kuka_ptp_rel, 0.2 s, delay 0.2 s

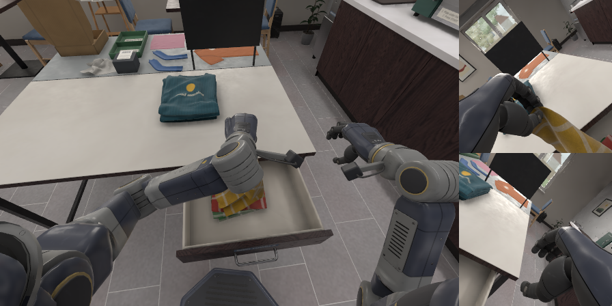R joints 63 24 -45 128 35 -82 -5, 469 -254 1021, 40 7 -91, 90 15 40, 52, tips 15 13 124, 21 80 126, 4 80 125, -13 81 122, -27 83 109. L joints 5 48 -64 115 -11 -104 58, 474 -11 1029, 42 -1 -91, -91 1 -42, 0, tips 16 -44 122, 21 -57 126, 5 -55 125, -12 -51 122, -28 -53 109. Torso joints 576. Base. Head 5 52. Camera 108 6 1430, 61 5 -79, 9 -100 0

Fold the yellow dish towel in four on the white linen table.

R: GRIP(51.8)
L: PTP_REL {A1 2.43, A2 1.17, A3 2.22, A4 3.20, A5 2.79, A6 0.66, A7 -3.52}
L: GRIP(0.2)
